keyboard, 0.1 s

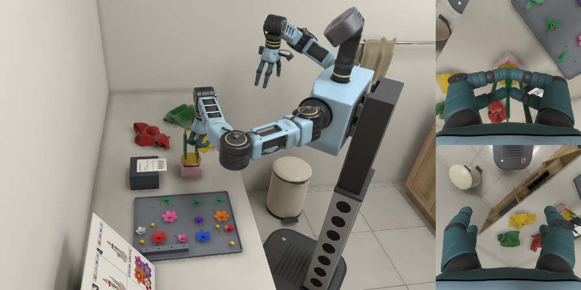R 243 666 1387, 0 100 0, -53 0 -85, 112, tips 19 -66 131, 19 66 131, -19 66 131, -19 -66 131. L -13 853 1146, 0 100 0, -59 0 -81, 0, tips 19 6 108, 19 -6 108, -19 -8 108, -19 9 108. Base. Camera 1855, 3 59 81, 100 -6 0

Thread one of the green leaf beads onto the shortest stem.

L> f2 w2 q4
